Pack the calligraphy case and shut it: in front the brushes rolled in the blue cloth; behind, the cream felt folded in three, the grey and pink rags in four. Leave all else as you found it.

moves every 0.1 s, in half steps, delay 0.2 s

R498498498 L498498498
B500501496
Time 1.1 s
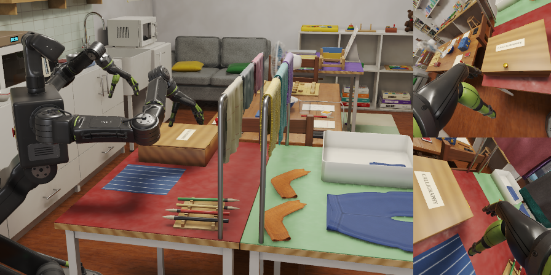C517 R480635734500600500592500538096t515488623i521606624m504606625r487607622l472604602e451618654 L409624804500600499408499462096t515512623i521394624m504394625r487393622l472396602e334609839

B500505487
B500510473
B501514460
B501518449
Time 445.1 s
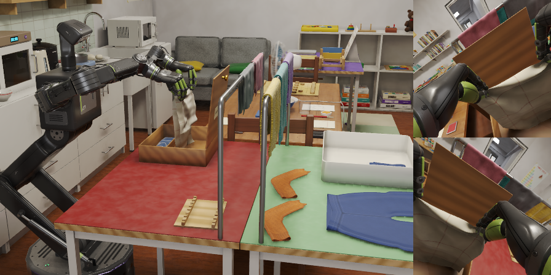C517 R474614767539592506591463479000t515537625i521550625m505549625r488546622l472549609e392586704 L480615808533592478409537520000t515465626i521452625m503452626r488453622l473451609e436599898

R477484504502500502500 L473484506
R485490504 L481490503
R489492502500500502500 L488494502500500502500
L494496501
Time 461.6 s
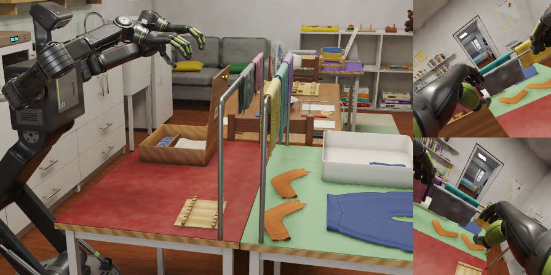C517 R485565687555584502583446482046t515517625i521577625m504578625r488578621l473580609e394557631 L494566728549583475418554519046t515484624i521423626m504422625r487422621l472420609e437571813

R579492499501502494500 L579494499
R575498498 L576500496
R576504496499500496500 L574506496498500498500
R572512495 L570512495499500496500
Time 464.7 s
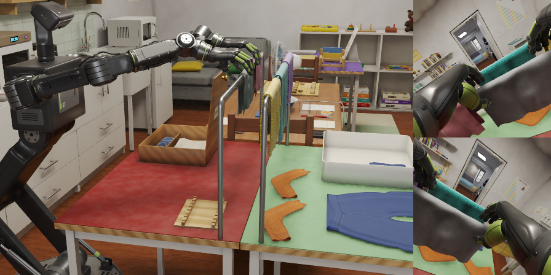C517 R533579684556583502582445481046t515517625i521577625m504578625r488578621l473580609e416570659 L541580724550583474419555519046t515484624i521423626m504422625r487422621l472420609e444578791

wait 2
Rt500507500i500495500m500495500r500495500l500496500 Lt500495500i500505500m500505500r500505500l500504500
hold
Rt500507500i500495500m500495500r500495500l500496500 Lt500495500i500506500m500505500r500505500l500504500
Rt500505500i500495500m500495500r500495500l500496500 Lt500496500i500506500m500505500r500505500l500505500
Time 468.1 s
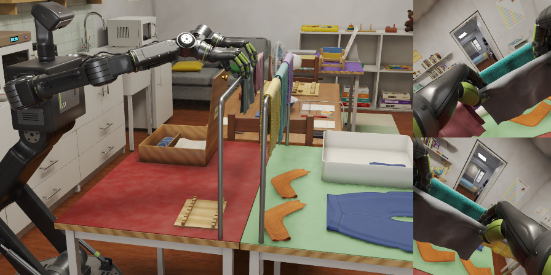C517 R533579684556583501582445482012t515531625i523557627m504557627r487557623l472555610e415570659 L542579724550583474419555519015t515472625i521442627m504442627r487442623l472448609e444578791

R483486503 L486492502
R483484503 L486490502
R481480503 L483486503
R479478503 L481484503
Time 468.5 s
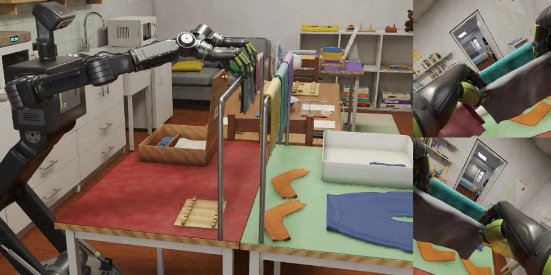C517 R533579684555583501582446482012t515530625i523557627m504557627r487557623l472555610e415570658 L541579724550583475418555519015t515471625i521442627m504442627r487442623l472448609e444577792

R477476504 L481484503
R477472504 L483490503t501484495i500510496m500507497
R479472507 L488494502t500493498i500506498m500503499
R481480505t502520494 L490490500t500496499i500504499m500501500
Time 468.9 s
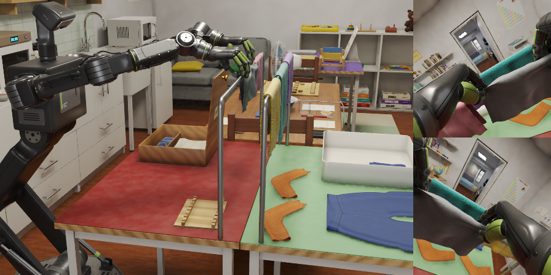C517 R532577684556583501582445482013t515531625i523558627m504559628r487558623l473553609e415569657 L539576725550583474419555519000t516462623i520448625m504448624r488446621l472449609e443576793

R492492501t501511496i499493497 L494488499t500495498i500505498m500501500
R494490499t501512496r500499500 L496488499t500493498i500506498m500502500
R494490499 L494490501t500491497i500507498
Ri498492497 Lt500490497m500503499r500501500
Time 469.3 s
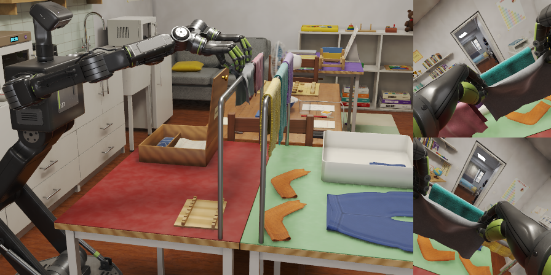C517 R529573685556583501582445482000t515538624i522552625m504554625r488553621l473553609e414567657 L538574725550583474418555518000t516463623i521448625m504448625r488446621l472449609e443576793

Rr500499500 Lt501489497i499508497
Lt501488496i498509496m501503498
Rt502512496m500495498 Lt501488496m501503499r500501500
Ri500491497r500499500
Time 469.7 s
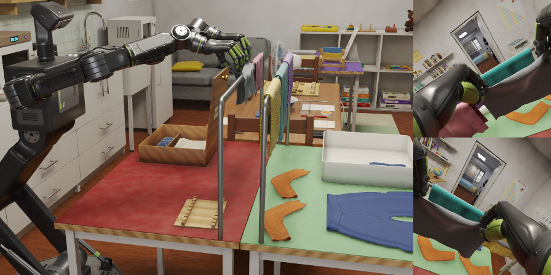C517 R528572685556583502582445482000t515538624i520552626m504554625r488552621l473553609e414567657 L537573725550583474419555518000t515461623i521448626m504450624r488447621l472449609e443575793

R496498499
R494490501 L494490499r500501500
R492478501502500500500r500499500 L492478501
R488466502 L488466500500500502500
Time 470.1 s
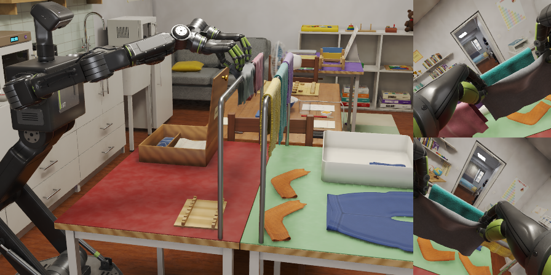C517 R528571685556583502582445481000t515538624i522552626m504553625r488551621l473553609e414566657 L537572725550583474418555519000t515461623i520448626m505450625r488448621l472449609e443575793

R483458503500500502500i499491496 L484458501r500501500
R481452505t502513495r500499500 L479452503502500502500
R479450505500500502500 L477450502e492468489
R475450504 L475450502500500502500r500501500e489466492
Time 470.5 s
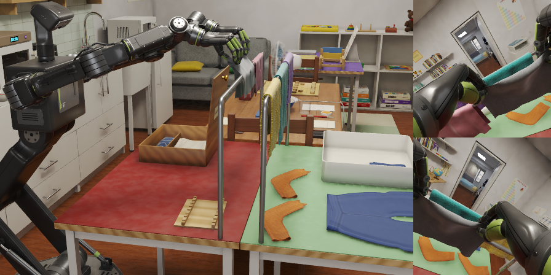C517 R526564686555583502582446481000t515538624i522552626m504553625r488550621l473553609e413562659 L535565726549584475418554519000t515461623i520448626m505450625r488449621l472449609e442571792

R473450504502500502500i498491497r500499499 L473450502500500502500
R469446501 L469448501
R464446500 L465444501r500501500
R460452498500500502500 L462450500502500502500
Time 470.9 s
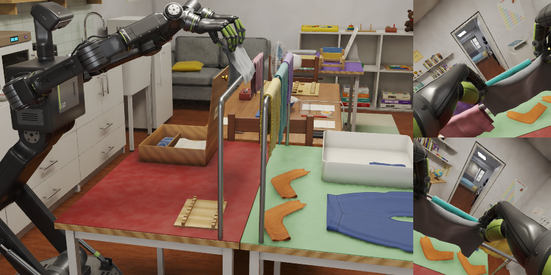C517 R521553686554584503583448481000t515538624i521552626m504553625r488549621l473553609e410557660 L530554726548584475417553518000t515461623i520448626m505450625r488450621l472449609e440564791

R458460495 L458460497
R459478493500498502500 L457478493r500501500
R457496489502498502500 L455494491500498502500
R454510482501496504500 L452508486499496504500
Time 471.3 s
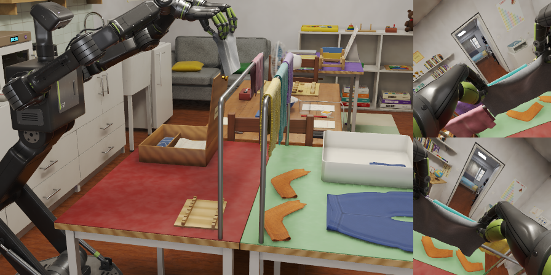C517 R513545686553585503584448481000t515538624i521551626m504553625r488549620l473553609e406552656 L521546726547585475416552519000t515461623i520448626m505450625r488450621l472449609e438560792

R451518476501496504500 L445518479501494504500r500501499
R450524474501494504500 L443526475501494504500
R452530474501494504500 L445530477501496504500e500500510
R458536481501494504500 L450534482501496504500
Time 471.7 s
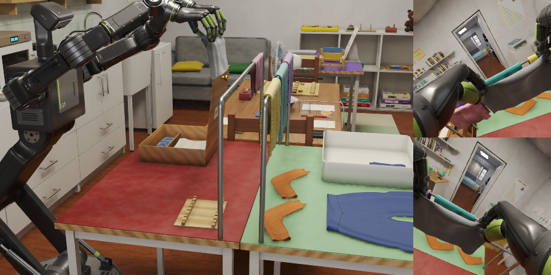C517 R503549681551586505585451484000t515538624i521551626m504553625r488549620l473553609e400554643 L510550722546586477414549516000t515461623i520448626m505450625r488452620l472449609e438560795

R465540488501494506500 L453536488501494504500
R476546496501494508500 L462548496501492506500
R482554499501492508500 L467556501501492508500
R486570502501490508500 L469568501500492510500
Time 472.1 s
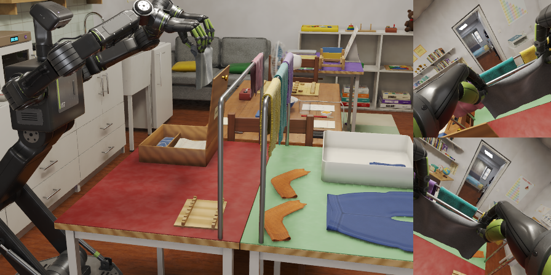C517 R495560678547588508588455488000t515538624i521551626m504553625r488549620l473553609e396558633 L500561719543588480412546511000t515461623i520448626m505450625r488452620l472449609e438562798

R486580502501490508500 L471578501501492508500
R486588502501490508500 L473588502501492508500e508530511
R488590502501492508500 L475592502501490508500e509532508
R490594500501492508500 L477594504501490508500e509534506
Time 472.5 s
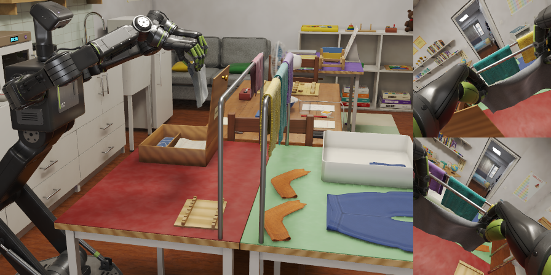C517 R493575678541590511591459493000t515538624i521551626m504553625r488549620l473553609e395566626 L494577719539590483409541507000t515461623i520448626m505450625r488452620l472449609e440568801

R491592503501490508500 L479592503501492508500
R496586501501490508500 L486584502501492508500
R498578502501492508500 L488580502501492508500
R498574502501494506500 L489574504501494506500
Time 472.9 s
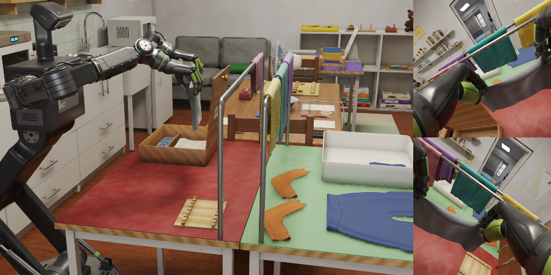C517 R491596678535593514594465499000t515538624i521551626m504553625r488549620l473553609e394575622 L490597719535593485406535500000t515461623i520448626m505450625r488452620l472449609e442576802

R499568506499494506500 L491570505501494506500
R499568508499494506500 L493568507501494506500e504526499
R501566508499494506500 L493566507499494506500
R503566509499494506500 L495566507499494506500
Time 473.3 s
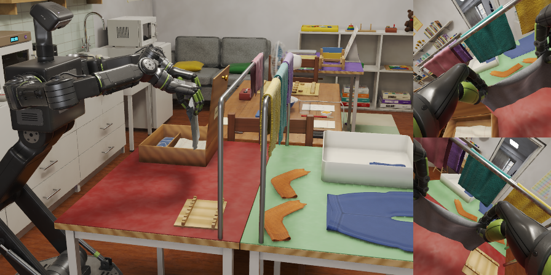C517 R491612679530594515595470504000t515538624i521551626m504553625r488549620l473553609e395582621 L488613720531594488405530496000t515461623i520448626m505450625r488452620l472449609e443583802

R502564511499494506500 L496566510499494506500
R504562511501494504500 L496562510501494506500
R504558511501494504500e513518510 L496558510499494506500
R504552511499496504500e514516512 L498552510499496504500e500522502
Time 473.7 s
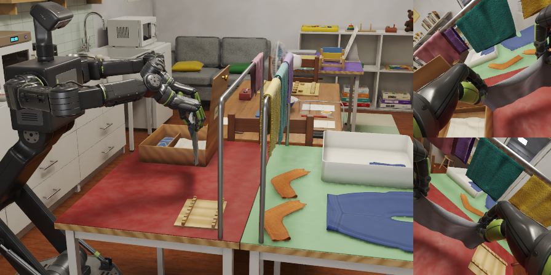C517 R492627681525595516596474508000t515538624i521551626m504552625r488549620l473553609e397588622 L487628722527596488404526491000t515461623i520448626m505450625r488452620l472449609e444590802

R505540509499496504500 L500542510499496504500
R503530509499496504500 L499530508
R501520506 L499522506500498502500
R499510504 L497510504
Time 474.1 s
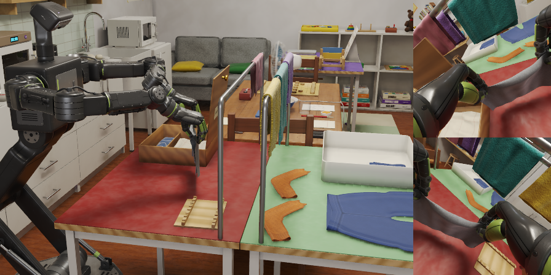C517 R494637683521596517597477512000t515538624i521551626m504552625r488549620l473553609e399591624 L487638724524596489403523488000t515461623i520448626m505450625r488452620l472449609e444595803

hold
hold
hold
hold
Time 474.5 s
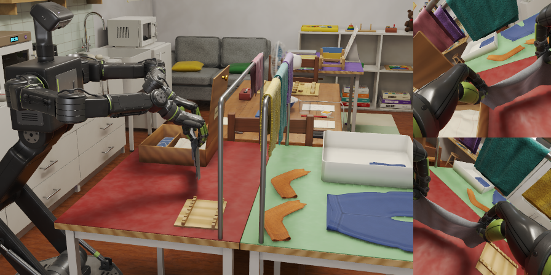C517 R494638683521596517597477512000t515538624i521551626m504552625r488549620l473553609e400592624 L487639724524596489403522488000t515461623i520448626m505450625r488452620l472449609e444596803

hold
R500498502
R499498504
hold
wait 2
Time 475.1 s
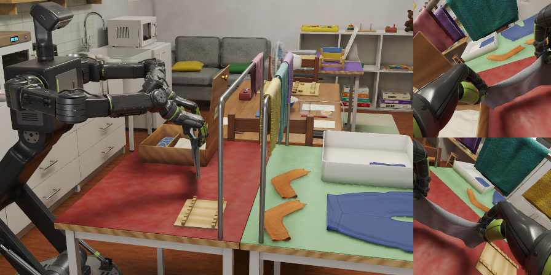C517 R494638684521596517597477512000t515538624i521551626m504552625r488549620l473553609e400592625 L487639724524596489403522488000t515461623i520448626m505450625r488452620l472449609e444596803

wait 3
R496502499 L496504499
R492508499500498502500 L494510499
R486516498 L488516500500498502500
R482520497 L484520499
R476526498500500502500 L478526498
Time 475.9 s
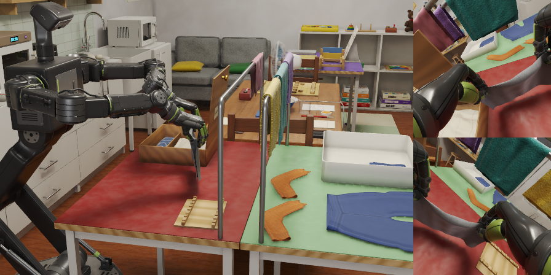C517 R493640683520597517597478513000t515538624i521551626m504552625r488549620l473553609e399593624 L486642724523597489403522488000t515461623i520448626m505450625r488452620l472449609e444597803

R472530496 L474532500
R468536497500500502500 L468536499502500502500e499516492
R464536496500500502500 L464538496e500518490
R456540495499500504500 L458540495500500502500e499522492
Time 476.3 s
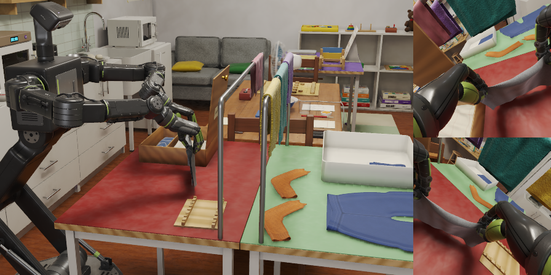C517 R488646682519597517597479513000t515538624i521551626m504552625r488549620l473553609e397596621 L482648723523597489403521487000t515461623i520448626m505450625r488452620l472449609e444601802

R448544494 L450544496499500504500e499526494
R446544495500500502500 L446542493e498530488
R444544495500500502500 L444546493500500502500e497534483
R444544495499500504500 L446546493499500504500e497530483
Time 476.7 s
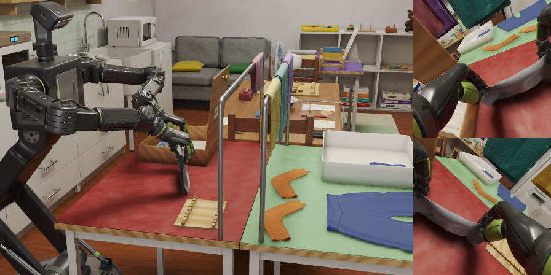C517 R477657681517597516597481513000t515538624i521551626m504552625r488549620l473553609e391601617 L470658722520597489403519487000t515461623i520448626m505450625r488452620l472449609e443606800

R446544495 L448544494
R450542496499500504500 L450542496500500502500
R452538496 L452540496500500502500
R450538498499498504500 L450540496499500504500
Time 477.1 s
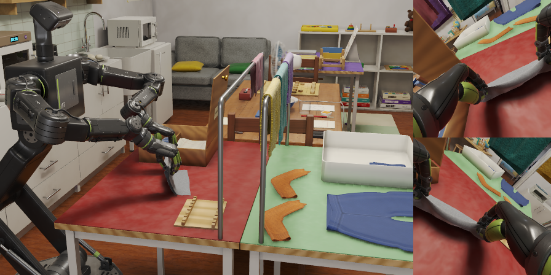C517 R467666679515598516598483513000t515538624i521551626m504552625r488549620l473553609e384606613 L461667720518598489402517487000t515461623i520448626m505450625r488452620l472449609e442613796

R450538496 L452538496
R456534497500500502500 L458534495500500502500e493524481
R464528498 L464528496e495518483
R474518498500500502500 L474520498500500502500
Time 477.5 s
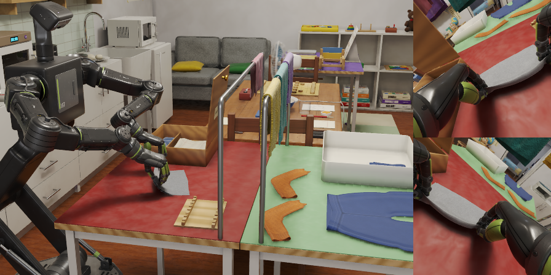C517 R456675678513598516598485513000t515538624i521551626m504552625r488549620l473553609e378611610 L450676719516598488402515487000t515461623i520448626m505450625r488452620l472449609e441620793

R484512499t502513496r500501501 L482512499r500499501
R489504502t501509497i500495498m500499499r500503501l500502500 L489506502t501492497i500506498m500500499r500496501l500497500
Rt501502499i500503499m500504500r500508501l499506500 Lt501500500i500498499m499494500r500492501l499494500
R496496501t500495501i500512501m500508501r500512500l500508500 L496498501t500506501i501491500m499489501r500492500l500489500
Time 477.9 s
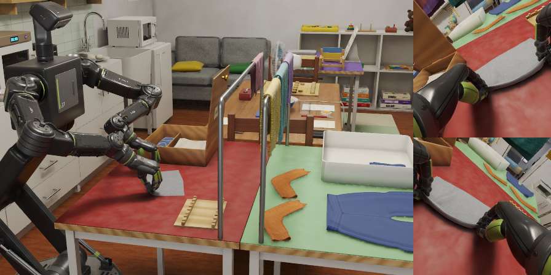C517 R452679677512598516598486513000t515538624i521551626m504552625r488549621l473553609e376612609 L445680718515598488402514487000t515461623i520448626m505450625r488451621l472449609e440623791

Ri500509500r500509500l500507500 L496496501r500491500
R496496501t500493501i500508500m500506500r500507500l500507500 L496494501t500507501i500492500m500493500r500492500l500492500
R496494501t500495500m500504499r500504500l500506500 L496494501t500505500i500496500m500496500r500494500l500495500
R492494501t500497500m500503500l500504500 L492494501t500503500
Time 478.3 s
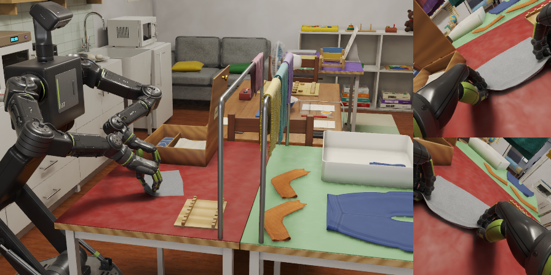C517 R451679678512598516598486513012t515534624i521561626m504560626r488560621l473561609e375612609 L444680718515598488402514487011t515466624i521440626m504440626r488441621l472438609e440623791

R488494500t500498500i500502500m500503500r500502500l500503500 L488494500t500502500i500498500m500498500r500497500l500497500
R486492500l500501500 L486492500
R484488499t500497500i500503500m500503500r500503500l500503500 L484488499t500503500i500497500m500497500r500497500l500497500
R484480499l500502500 L482482499
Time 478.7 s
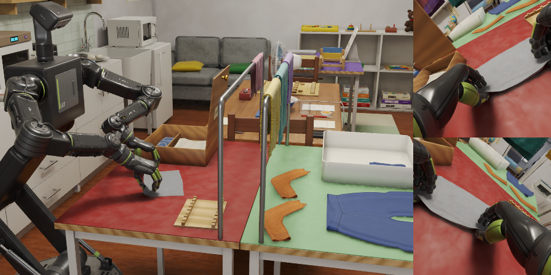C517 R449678677512598516598486513019t515530624i521564625m504564625r488564621l472567609e374612608 L442679718515598488402514487019t515470624i521436625m504436625r488435621l472433609e440623790

R484472501t500495500i500505500m500504500r500505500l500505500 L482472501t500505500i500495500m500495500r500496500l500496500
R488458502 L486458500e508482491
R492446501t500495500i500505500m500505500r500505500l500505500 L492446501t500505500i500495500m500495500r500495500l500495500e511474494
R500436502t500496500m500504500r500504500 L502438502t500504500i500496500r500496500l500496500e515460496
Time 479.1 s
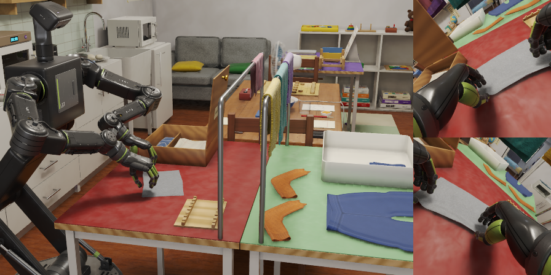C517 R446672677512598516598486513028t515525624i521569625m504568625r488569621l473571609e371609606 L439673718515598488402514487028t515474624i521432625m504431625r488431621l472429609e440622788

R508434503t500495500i500504500m500505500r500505500l500504500 L508434503t500505500i500495500m500495500r500495500l500495500e519442497
R514444504i500503500l500503500 L514442504e518432499
R515460505 L515460505e514438502
R510478504 L510478504e508464503
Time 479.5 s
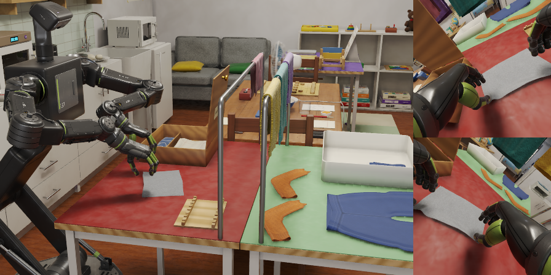C517 R447659677512598516598486513038t515520624i521573625m504574625r488575621l473576609e371602606 L441660718516598488402514487038t515479624i521426625m504426625r488426621l472424609e444611787

R504490503
hold
hold
hold
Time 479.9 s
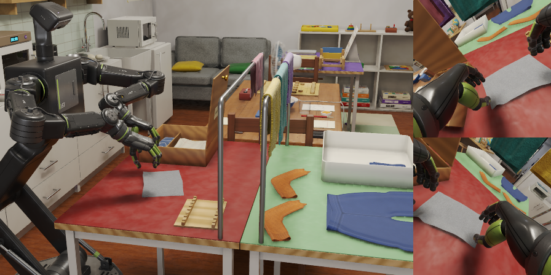C517 R449656677512598516598486513040t515520624i521574625m504574625r488575621l473577609e372601606 L442658718515598489402514487040t515480624i521426625m504425625r488425621l472423609e445606787

hold
hold
R499500504 L499500504
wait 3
R500494502500504500500t500495500i500505500m500505500r500505500l500505500 L508496499498506500500t500506500i500495500m500495500r500495500l500495500
R504492501502510500500 L521494495498514500500
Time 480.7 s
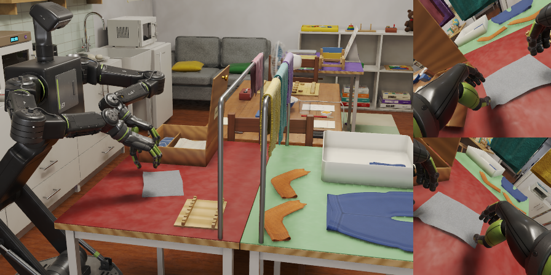C517 R449657677512598516598486513040t515520624i521574625m504574625r488575621l473577609e373601606 L442658718515598489402514487040t515480624i521426625m504425625r488425621l472423609e445606788

R508492501502514500500 L534492493498520500500
R510492504502516500500 L540490492498526500500
R512490504502520498500 L546490489496530501500
R512492502502522498500 L549492488496532501500e496476550
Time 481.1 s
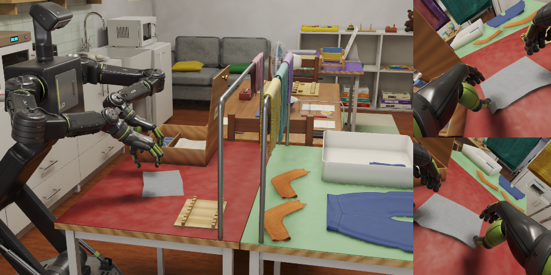C517 R450655677513598516599487504049t514515624i521579625m504579625r488580621l473581609e374602607 L449657716513598485401514501050t515486624i521421625m504420625r488421621l472419609e445603794

R512494504502522500500 L549492488496534499500
R514496504502522500500 L549494486496534499500
R515498507502522498500 L549498486496534501500
R517500507502522498500 L549500486496534501500
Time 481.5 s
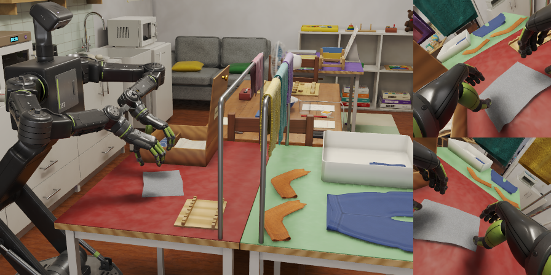C517 R453654678515598516598486489049t514515624i521579625m504579625r488580621l473581609e379603609 L458656713509598481403513522050t515486624i521421625m504420625r488421621l472418609e443599804

R519502509502522500500e535504522 L549502486498534500500e497486516
R518504511502524500500 L549504484498536500500
R518504513502524498500 L547506483498536502500
R518506515500524498500 L543506483498536502500
